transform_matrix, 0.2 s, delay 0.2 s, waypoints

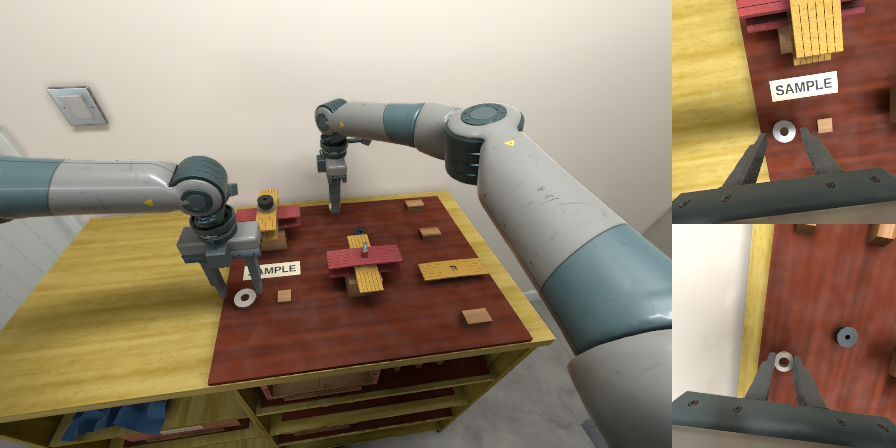R 775 -90 50, 0 0 -100, -100 0 0, 31. L 499 144 67, 0 0 -100, 0 -100 0, 62. Base. Camera 140 -10 558, 73 -10 -68, -13 -99 0
right matrix: -0.001 -1.000 0.000 0.775 -1.000 0.001 -0.004 -0.090 0.004 0.000 -1.000 0.050; gripper: 0.031
left matrix: 1.000 0.000 -0.001 0.499 0.000 -1.000 0.002 0.144 -0.001 -0.002 -1.000 0.067; gripper: 0.062
base: 0.000 0.000 0.000

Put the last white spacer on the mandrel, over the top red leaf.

right matrix: -0.002 -1.000 0.001 0.656 -1.000 0.002 -0.003 -0.103 0.003 -0.001 -1.000 0.140; gripper: 0.029
left matrix: 1.000 0.000 0.000 0.498 0.000 -1.000 -0.001 0.143 0.000 0.001 -1.000 0.068
